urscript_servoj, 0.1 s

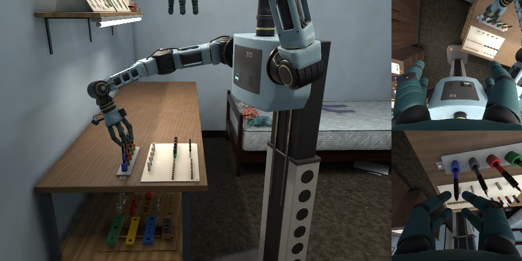R joints 81 28 -98 53 -73 92 -41, 520 -211 140, -37 13 -92, -42 -91 4, 17, tips 19 -17 131, 19 17 131, -19 17 131, -19 -17 131. L joints 162 5 -120 67 -19 108 -37, 348 17 620, 0 0 -100, 0 -100 0, 112, tips 19 66 131, 19 -66 131, -19 -66 131, -19 66 131. Torso joints 786. Base. Camera 635 983 614, -30 -89 -35, -95 32 0
servoj([1.4069, 0.4871, -1.7041, 0.9206, -1.2814, 1.6077, -0.7223]) # right
rq_move(215) # right
set_thumb([0.019, -0.017, 0.131]) # right
set_index([0.019, 0.017, 0.131]) # right
set_middle([-0.019, 0.017, 0.131]) # right
set_ring([-0.019, -0.017, 0.131]) # right
servoj([2.8322, 0.0940, -2.0870, 1.1704, -0.3321, 1.8785, -0.6467]) # left
rq_move(0) # left
set_thumb([0.019, 0.066, 0.131]) # left
set_index([0.019, -0.066, 0.131]) # left
set_middle([-0.019, -0.066, 0.131]) # left
set_ring([-0.019, 0.066, 0.131]) # left
set_torso([0.786])
set_base([0.000, 0.000, 0.0000])

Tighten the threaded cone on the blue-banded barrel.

servoj([1.4454, 0.3844, -1.7889, 0.9244, -1.4502, 1.6941, -1.2978]) # right
set_ring([-0.019, -0.016, 0.131]) # right
servoj([2.8324, 0.0945, -2.0868, 1.1713, -0.3314, 1.8782, -0.6462]) # left
